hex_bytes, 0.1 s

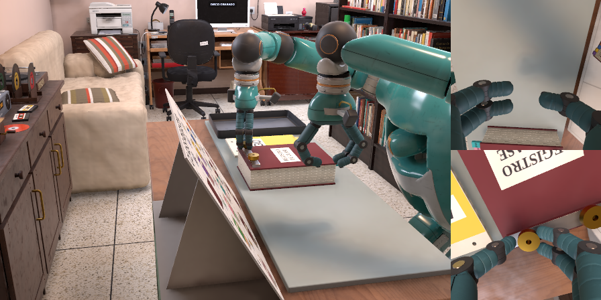R 52 392 1145, 0 100 1, -14 1 -99, 24, tips 0 -21 144, 12 21 146, -12 21 146. L 198 341 849, 1 100 0, -98 1 -18, 27, tips 0 23 129, 12 -21 130, -12 -21 130. Base. Camera 488, 0 34 94, 100 0 0

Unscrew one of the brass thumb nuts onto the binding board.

8088017FA81480AA9FCFA800800800800800800800800800800800800800800800C79800800800800800800800800800800800800
